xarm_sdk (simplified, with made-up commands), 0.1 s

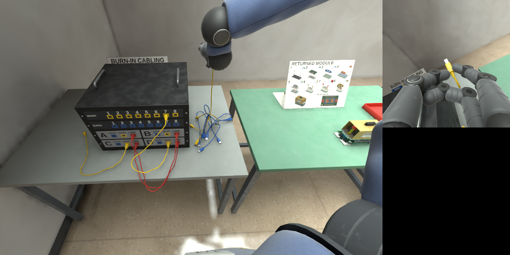R 848 -290 1268, 92 -23 -33, -37 -81 -46, 0, tips 0 -3 170, 15 22 178, -15 -24 119. Base. Head -14 46. Camera 135 -25 1573, 67 -16 -73, -24 -97 0
arm.set_servo_cartesian([847.6, -289.6, 1268.3, -125.4, -55.6, -73.8])
arm.set_gripper_position(0)
arm.move_thumb(0.0, -2.7, 170.3)
arm.move_index(15.2, 22.2, 178.3)
arm.move_middle(-15.2, -24.5, 119.4)
base.move(0.0, 0.0, 0.0)
head.move(-13.7, 46.2)

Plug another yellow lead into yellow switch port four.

arm.set_servo_cartesian([852.5, -289.0, 1294.6, -122.7, -56.0, -75.9])
arm.move_thumb(0.0, 12.6, 160.5)
arm.move_index(15.2, 1.5, 170.0)
arm.move_middle(-15.2, -25.2, 118.7)
base.move(0.0, 0.1, 0.0)
head.move(-13.6, 46.2)
